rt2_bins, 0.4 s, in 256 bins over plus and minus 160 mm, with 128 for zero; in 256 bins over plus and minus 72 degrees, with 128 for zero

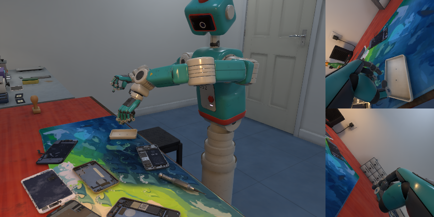R 409 -220 863, 67 3 -74, 74 4 68, 0, tips 14 29 53, 12 29 81, 4 29 49, -6 27 43, -15 25 40. L 450 3 798, 0 0 -100, -98 -18 0, 7, tips 11 -19 72, 12 -43 73, 4 -29 49, -7 -27 44, -14 -25 40. Camera 745 728 1108, -49 -81 -31, -85 52 -1

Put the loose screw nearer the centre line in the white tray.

0 128 128 128 128 128 128 255 128 128 128 128 128 128 128 128 128 128 128 128 128 128 128 125 135 128 126 126 134 206 127 133 128 127 122 128 128 128 128 128 128 128 128 128 128
